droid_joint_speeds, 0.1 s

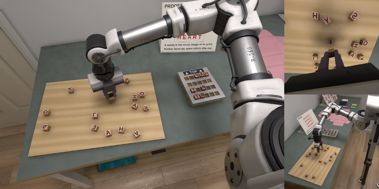R joints 23 102 -100 113 -83 76 79, 624 243 84, 0 0 -100, 16 -99 0, 19. Torso joints 661. Base. Camera 244 208 612, 55 -13 -83, -24 -97 0

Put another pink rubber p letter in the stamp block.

[0.71, 0.01, 0.03, 0.31, -0.04, -0.02, -1.37, 1.00, 0.000, 0.000, 0.000, 0.00]
